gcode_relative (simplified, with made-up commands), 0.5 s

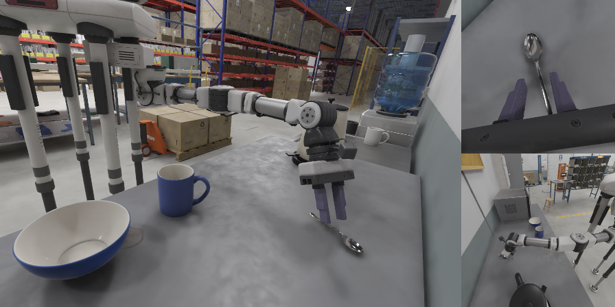R 743 -637 34, 13 -48 -87, -97 -25 -1, 34. Camera 452 -1009 321, 14 92 -37, 99 -11 8

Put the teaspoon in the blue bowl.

G91 G1 X0.1 Y-1.7 Z-4.5 A-0.2 B0.2 C0.7 S34.1
